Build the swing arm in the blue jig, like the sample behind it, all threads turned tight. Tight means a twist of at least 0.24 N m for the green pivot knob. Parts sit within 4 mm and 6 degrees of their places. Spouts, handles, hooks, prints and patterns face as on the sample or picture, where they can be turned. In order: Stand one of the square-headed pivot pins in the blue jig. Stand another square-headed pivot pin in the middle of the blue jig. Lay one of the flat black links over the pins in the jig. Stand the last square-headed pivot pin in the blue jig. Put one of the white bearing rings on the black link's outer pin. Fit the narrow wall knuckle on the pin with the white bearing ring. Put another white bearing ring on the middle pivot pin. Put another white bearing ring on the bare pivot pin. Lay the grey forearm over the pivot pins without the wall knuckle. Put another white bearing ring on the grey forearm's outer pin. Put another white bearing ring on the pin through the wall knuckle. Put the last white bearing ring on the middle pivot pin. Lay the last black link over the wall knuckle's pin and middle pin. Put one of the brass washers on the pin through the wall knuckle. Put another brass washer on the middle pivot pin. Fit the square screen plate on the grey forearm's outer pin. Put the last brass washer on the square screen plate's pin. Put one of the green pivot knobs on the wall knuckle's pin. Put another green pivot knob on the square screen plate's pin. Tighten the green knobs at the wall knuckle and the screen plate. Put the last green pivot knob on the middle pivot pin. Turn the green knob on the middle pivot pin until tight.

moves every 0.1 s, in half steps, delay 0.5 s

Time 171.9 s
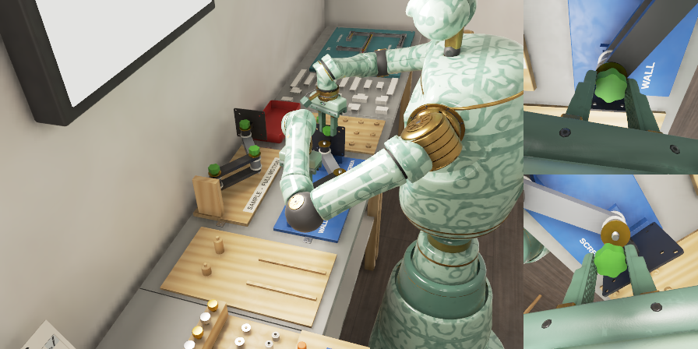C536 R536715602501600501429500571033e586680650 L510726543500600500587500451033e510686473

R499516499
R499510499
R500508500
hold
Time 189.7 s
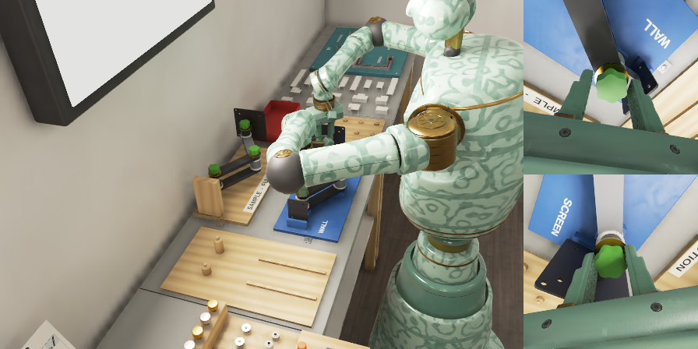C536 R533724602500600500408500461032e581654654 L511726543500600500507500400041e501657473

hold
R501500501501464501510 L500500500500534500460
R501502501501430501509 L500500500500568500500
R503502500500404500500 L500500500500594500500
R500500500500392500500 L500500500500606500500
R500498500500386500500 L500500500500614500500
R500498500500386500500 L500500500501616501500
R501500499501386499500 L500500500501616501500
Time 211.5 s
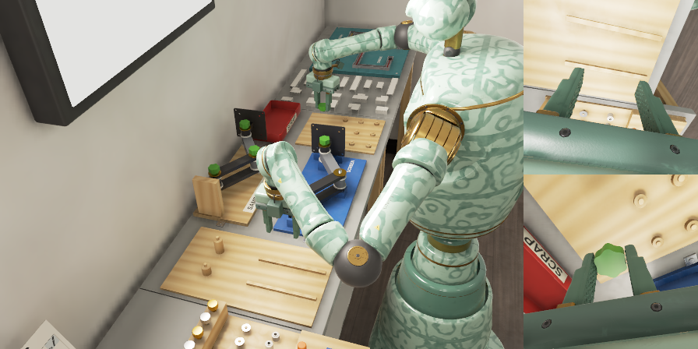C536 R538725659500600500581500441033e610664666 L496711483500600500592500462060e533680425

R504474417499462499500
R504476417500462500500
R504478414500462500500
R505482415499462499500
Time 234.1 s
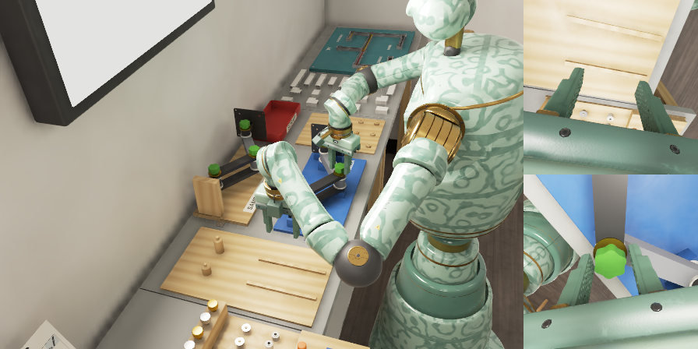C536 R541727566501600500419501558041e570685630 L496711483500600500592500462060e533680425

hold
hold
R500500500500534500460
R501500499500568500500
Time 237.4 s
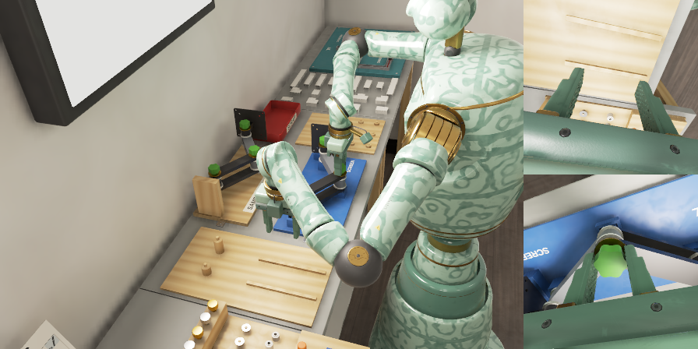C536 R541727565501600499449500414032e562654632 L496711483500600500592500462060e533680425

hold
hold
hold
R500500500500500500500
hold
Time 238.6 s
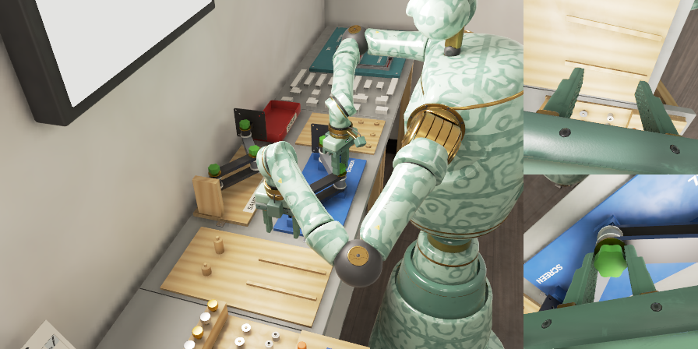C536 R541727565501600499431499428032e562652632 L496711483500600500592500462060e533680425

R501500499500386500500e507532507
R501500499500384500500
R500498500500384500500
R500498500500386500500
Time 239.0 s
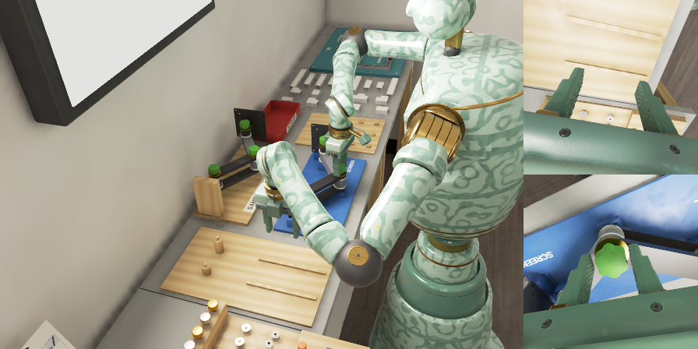C536 R541727566501600500457500410041e562653632 L496711483500600500592500462060e533680425

R503500500500386500500e508532503
R501500499500384500500
R500500500500384500500
R500500500500386500500
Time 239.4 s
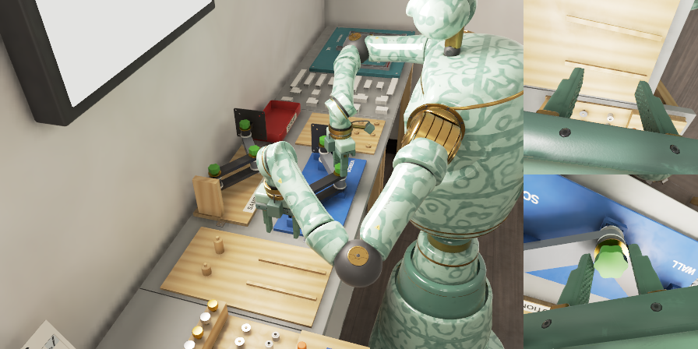C536 R541727566501600500536500407041e563659633 L496711483500600500592500462060e533680425

R500500500500386500500e508530500
R501500499500384500500
R500498500500384500500
R500498500500386500500e509530497
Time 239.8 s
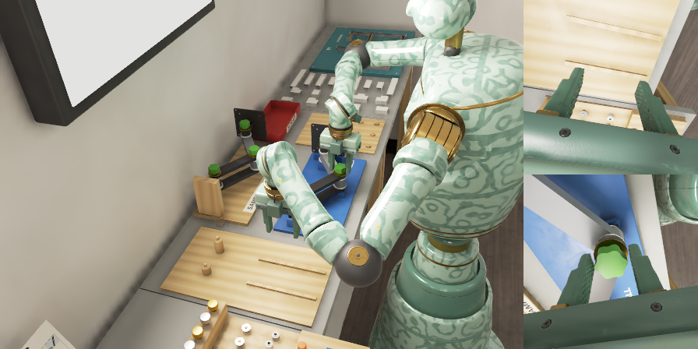C536 R541727566501600500593499463041e564664634 L496711483500600500592500462060e533680425

R501500499500386500500
R501500499499386501500
R500498500499386501500
R501500501500384500500e510530493
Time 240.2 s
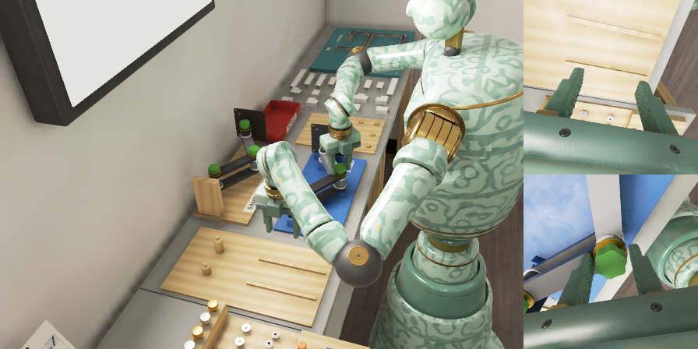C536 R541727566501600500590499543041e566670633 L496711483500600500592500462060e533680425

R500500500501386501500
R500500500501386501500
R500498500500384500500e510530490
R501498499500386500500
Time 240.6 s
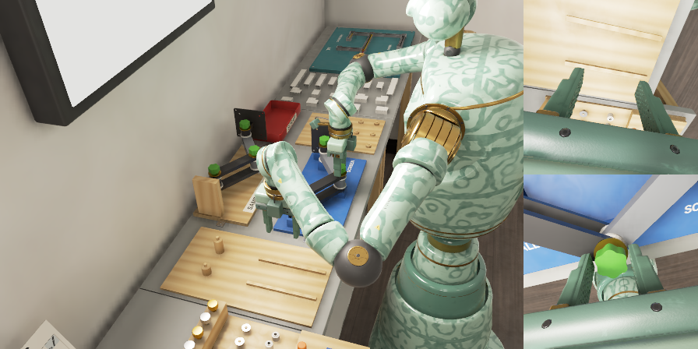C536 R541727566501600499530500595041e567676633 L496711483500600500592500462060e533680425

R501500499500386500500
R500500500500392500500e512530489
R500500500500430500500
hold
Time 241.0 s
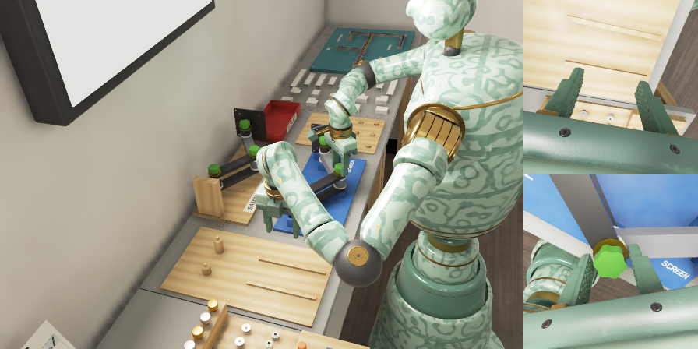C536 R541727566501600500451500587041e569681631 L496711483500600500592500462060e533680425

hold
hold
R501500501500534500460
R501500501500568500500
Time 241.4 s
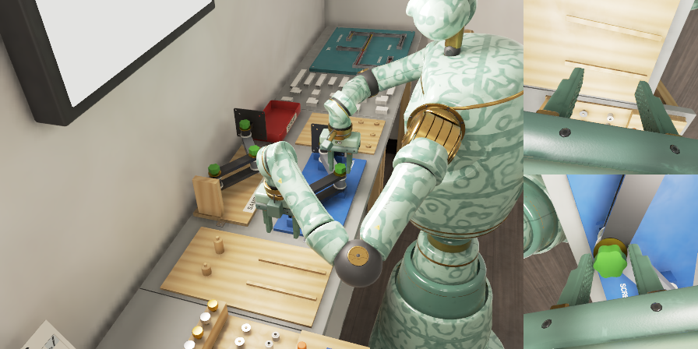C536 R541727566501600500404501527041e571687629 L496711483500600500592500462060e533680425

R500498500500594500500
R500500500500608500500e490476510
R500500500500616500500
R500500500500616500500
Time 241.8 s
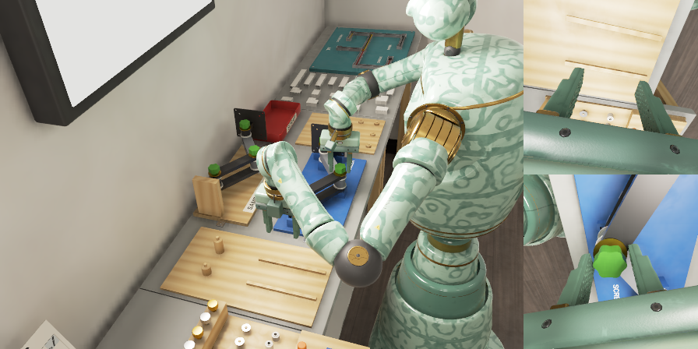C536 R541727566501600500403501525041e572688628 L496711483500600500592500462060e533680425

R500500500500614500500e491472508
R501500501500616500500
R503500500500616500500
R500500500500616500500e493474504
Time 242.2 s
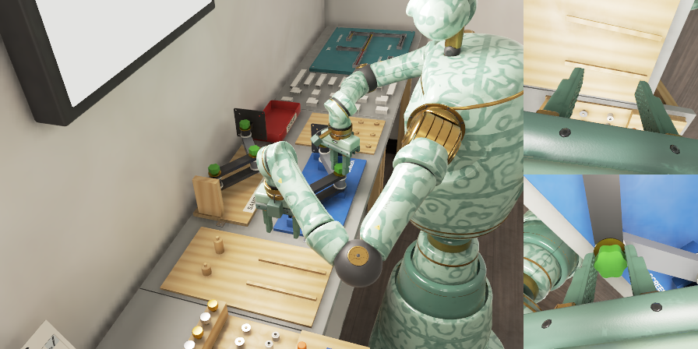C536 R541727566501600500441501581032e570684631 L496711483500600500592500462060e533680425

R500500500500616500500
R500500500500616500500
R500500500500616500500e493476504
R500500500500614500500
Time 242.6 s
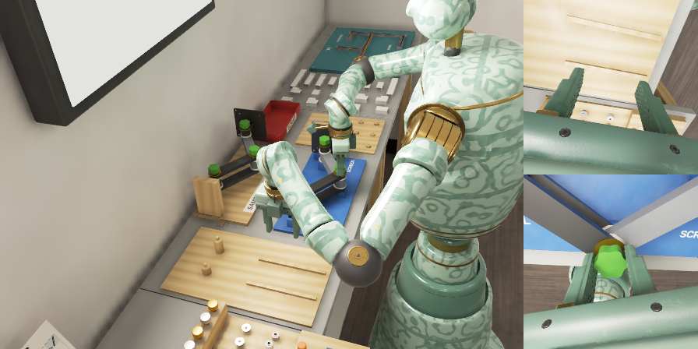C536 R541727566501600500519500598032e568678632 L496711483500600500592500462060e533680425

R500500500500614500500
R500500500500614500500
R501500501501616501500e493476498
R501500501501616501500
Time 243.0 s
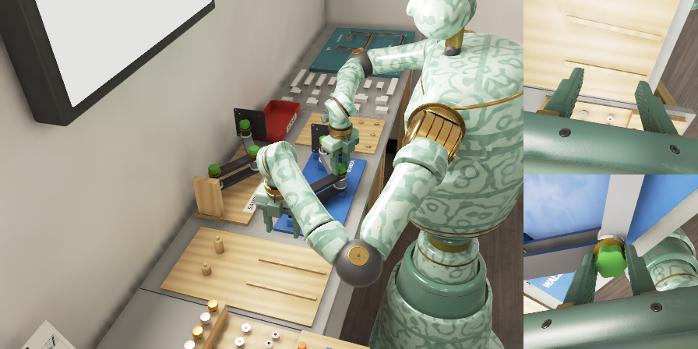C536 R541727566501600500585499552032e566672633 L496711483500600500592500462060e533680425

R500500500500616500500
R500500500500616500500
R501500501501616499500
R501500501500616500500e494476497
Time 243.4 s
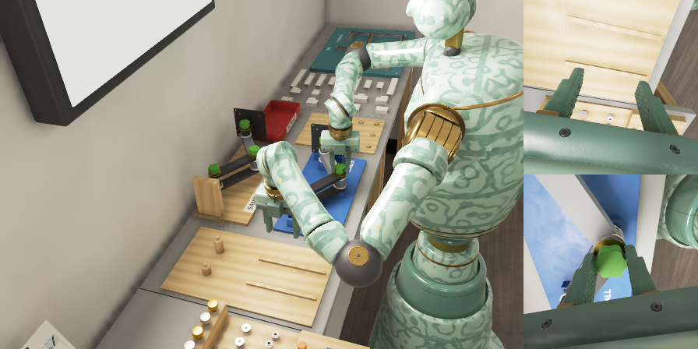C536 R541727566501600499596499473032e565666634 L496711483500600500592500462060e533680425

R500500503500616500500
R500500503501616501500
R500500503503616500500
R501500501501606499500e496478496
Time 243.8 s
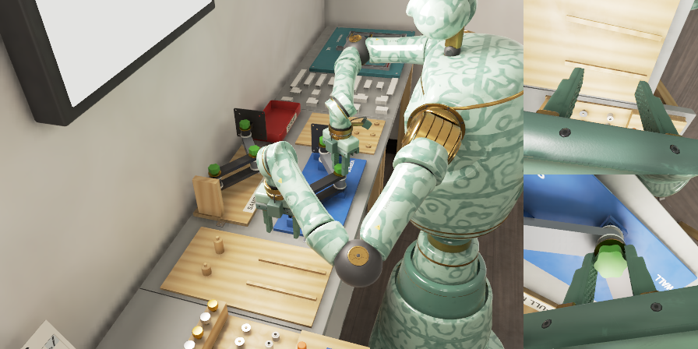C536 R541727565500600500545499411032e563660633 L496711483500600500592500462060e533680425

R500500503501570499500
hold
hold
hold
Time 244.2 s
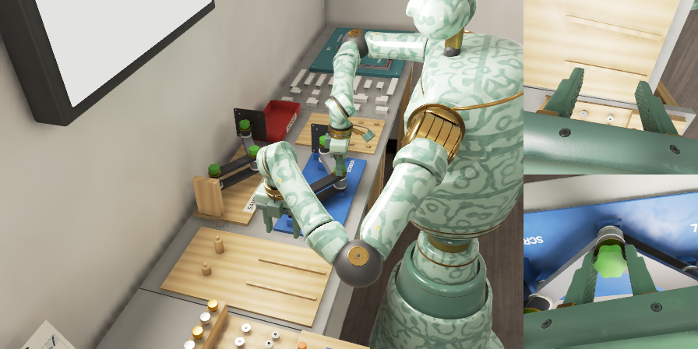C536 R541727565500600499465500406032e562655633 L496711483500600500592500462060e533680425

R501500501500468500510
R501500501500432500508
R501500501500406500500
R500500500501394501500e504528504
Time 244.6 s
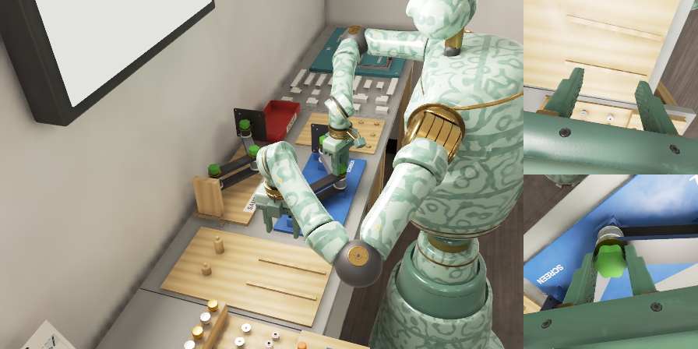C536 R541727565501600499430500428032e561652632 L496711483500600500592500462060e533680425

R501500499501386501500
R501500499501386499500
R500498500500388500500
R500500500500386500500e508532503
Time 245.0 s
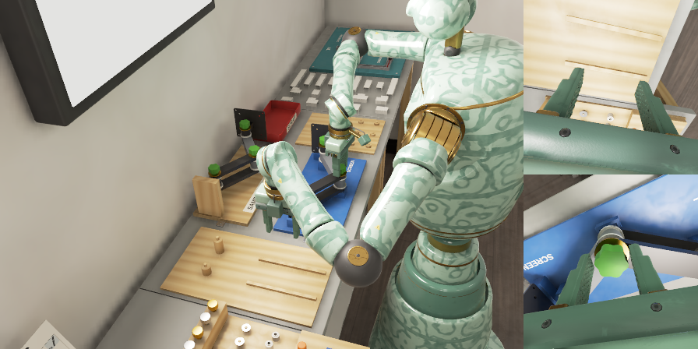C536 R541727566501600499455500411042e562653632 L496711483500600500592500462060e533680425

R500500500500386500500
R501500499500388500500
R501500499500386500500
R500498500500386500500e508530500
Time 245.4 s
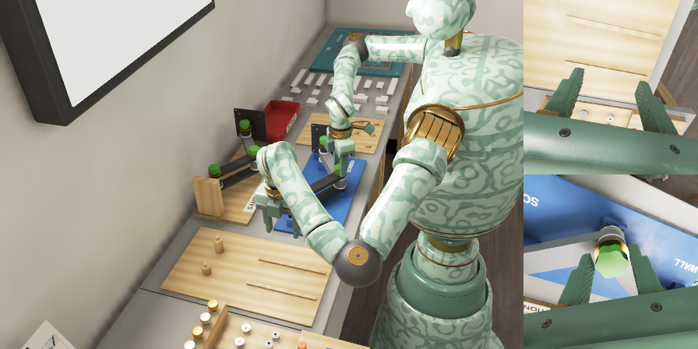C536 R541727566501600500533500406040e563658633 L496711483500600500592500462060e533680425

R500498500500386500500
R500500500500388500500
R500500500500388500500
R501500499500394500500e507530496
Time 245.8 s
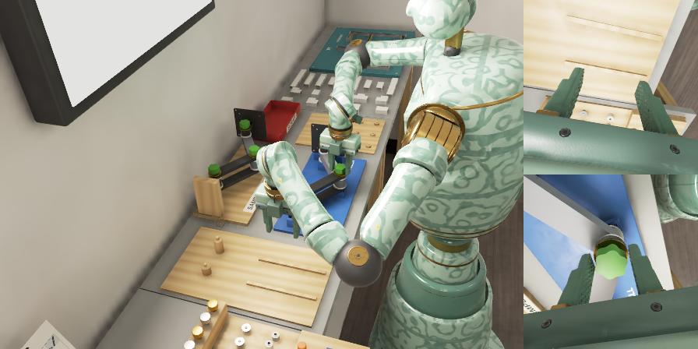C536 R541728566501600500591499459040e564664634 L496711483500600500592500462060e533680425

R501500499499430501500
hold
R501498501
hold
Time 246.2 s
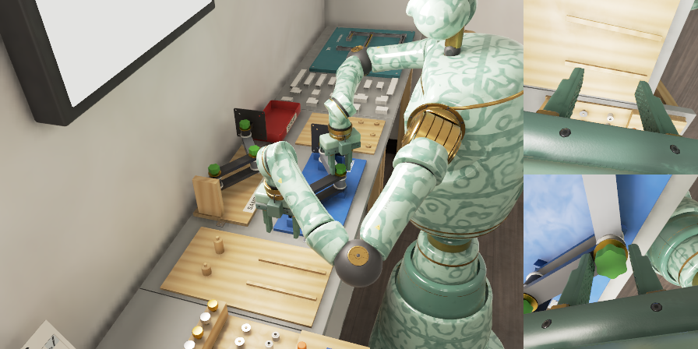C536 R541728566501600500592499538040e566669633 L496711483500600500592500462060e533680425

R500498500501506501460
R500500500501532501500
R500500500500564500500
R500500500500592500500
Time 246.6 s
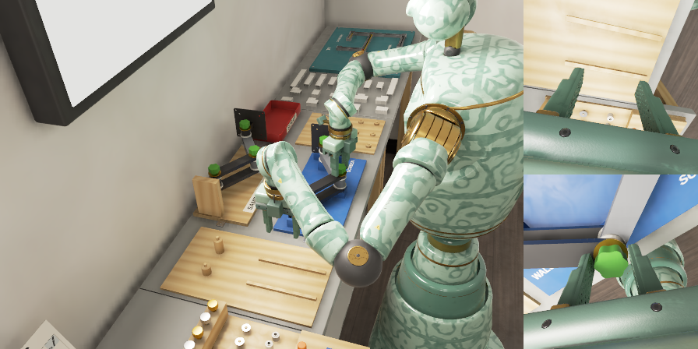C536 R541728566501600499569500572040e567674633 L496711483500600500592500462060e533680425

R500500500500606500500
R501500501500612500500e493476501
R501500501500614500500
R500500500500614500500
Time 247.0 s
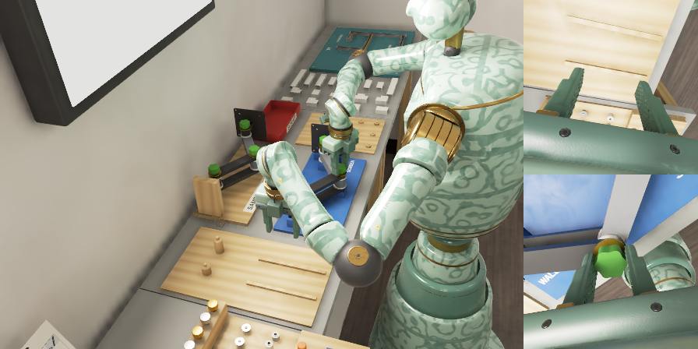C536 R541727566500600500579500561033e566673633 L496711483500600500592500462060e533680425

R500500500500614500500
R500502500500614500500e494478497
R500502500500614500500
R501502501500616500500
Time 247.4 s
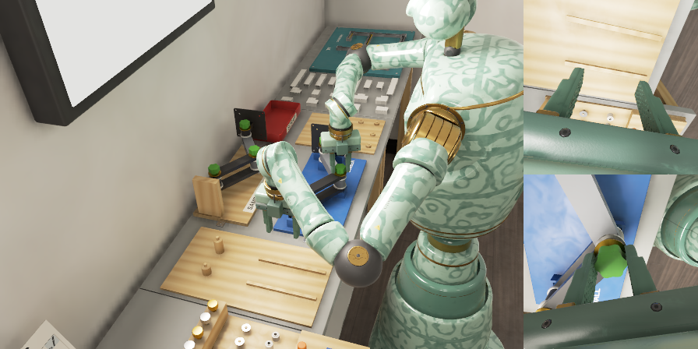C536 R541727566500600500599500490033e565667634 L496711483500600500592500462060e533680425

R500502503500610500500
R500500503500588500500
R500500503500558500500
R500500503500542500500e499496499
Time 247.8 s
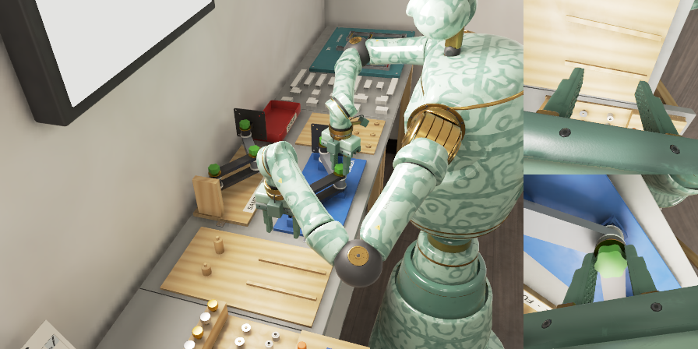C536 R541727566500600500561500421033e563662633 L496711483500600500592500462060e533680425

R501500501500494500500
hold
hold
hold
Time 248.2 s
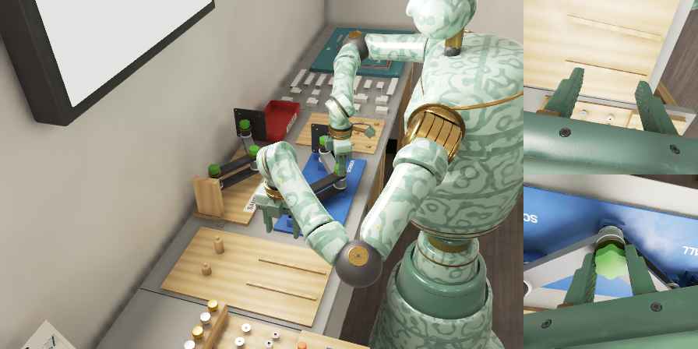C536 R541728565501600500499500400032e562657633 L496711483500600500592500462060e533680425

hold
R501500501500496500510
R501500501500496500509
hold
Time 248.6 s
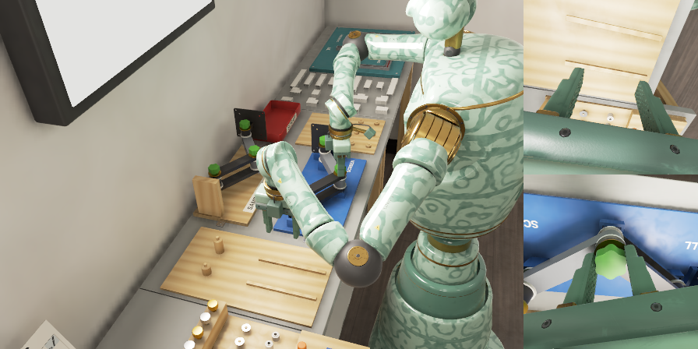C536 R541728565501600499496499400032e562657633 L496711483500600500592500462060e533680425

hold
R500496500
R500486500
R500472500500500500519
R501458501
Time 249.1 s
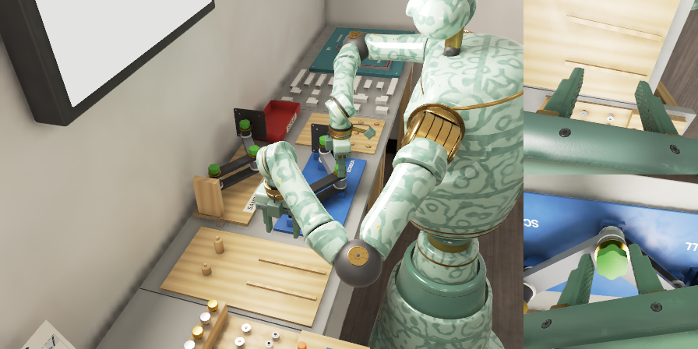C536 R541728566501600499497499400041e562657633 L496711483500600500592500462060e533680425

R504446504
R512432519
R522420537
R534422559
R540430572
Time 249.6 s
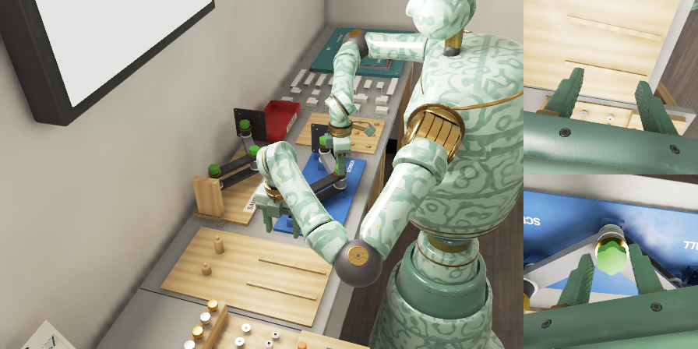C536 R541725566501600499498499400052e562655633 L496711483500600500592500462060e533680425

R544444579
R542458576
R534474559
R523488539e540504531
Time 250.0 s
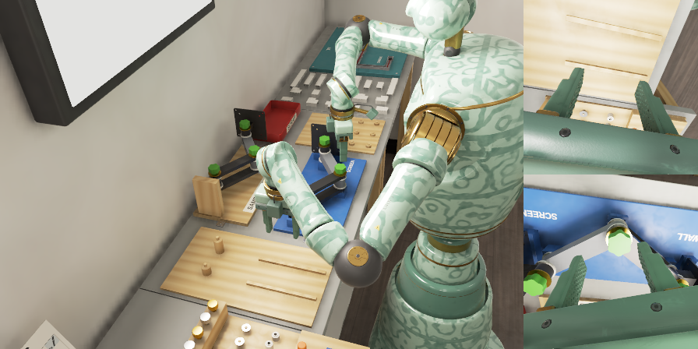C536 R543711570500600499498499400060e565644638 L496711483500600500592500462060e533680425

R511496520e519504515
Re505504506
hold
hold
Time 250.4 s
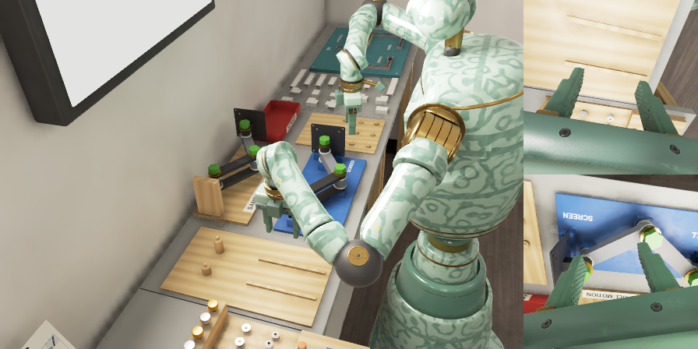C536 R552699585500600499498499400060e580635651 L496711483500600500592500462060e533680425

hold
hold
hold
hold
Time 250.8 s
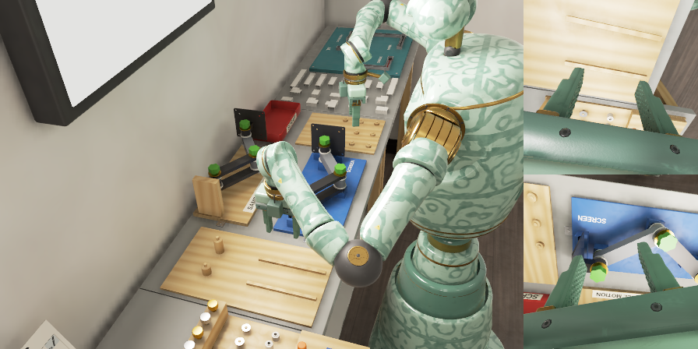C536 R555698590500600499498499400060e585635655 L496711483500600500592500462060e533680425

hold
hold
hold
hold
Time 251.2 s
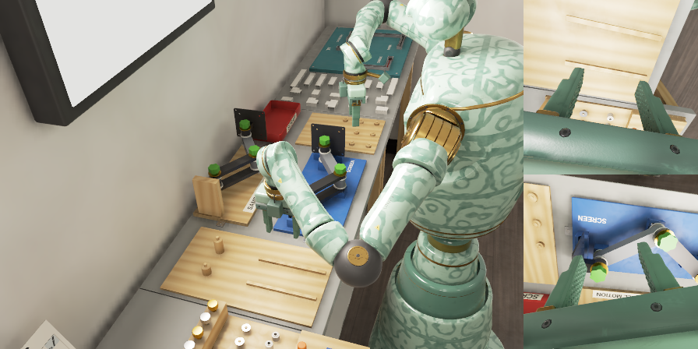C536 R555698590500600499498499400060e585635655 L496711483500600500592500462060e533680425

hold
hold
hold
hold
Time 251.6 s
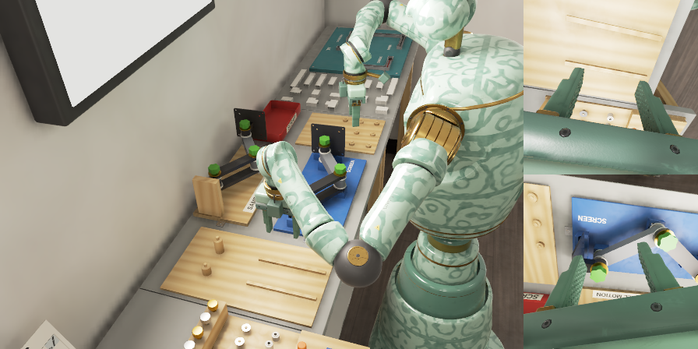C536 R554698590501600499498499400060e585635655 L496711483500600500592500462060e533680425

done
